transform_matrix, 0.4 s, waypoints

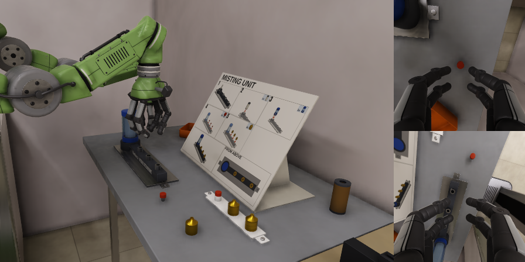R 495 -98 151, 0 1 -100, -96 -28 0, 28, tips 19 -23 146, 18 20 145, -18 21 146, -18 -20 145. L 639 282 50, -1 0 -100, -6 100 0, 32, tips 19 24 147, 18 -24 146, -18 -24 146, -18 24 146. Base. Camera 203 -899 418, 46 84 -30, 88 -47 4
right matrix: 0.277 -0.961 0.000 0.495 -0.961 -0.277 0.009 -0.098 -0.009 -0.002 -1.000 0.151; gripper: 0.028; thumb: 0.019 -0.023 0.146; index: 0.018 0.020 0.145; middle: -0.018 0.021 0.146; ring: -0.018 -0.020 0.145
left matrix: -0.998 -0.060 -0.006 0.639 -0.060 0.998 0.001 0.282 0.006 0.001 -1.000 0.050; gripper: 0.032; thumb: 0.019 0.024 0.147; index: 0.018 -0.024 0.146; middle: -0.018 -0.024 0.146; ring: -0.018 0.024 0.146
base: 0.000 0.000 0.000

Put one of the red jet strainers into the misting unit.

right matrix: 0.085 -0.996 0.003 0.485 -0.996 -0.085 0.004 -0.197 -0.004 -0.004 -1.000 0.135; gripper: 0.032; thumb: 0.019 -0.024 0.147; index: 0.018 0.024 0.147; middle: -0.018 0.024 0.147; ring: -0.018 -0.024 0.147
left matrix: -0.998 -0.060 -0.003 0.639 -0.060 0.998 0.000 0.283 0.003 0.001 -1.000 0.050; middle: -0.018 -0.024 0.147; ring: -0.018 0.025 0.147
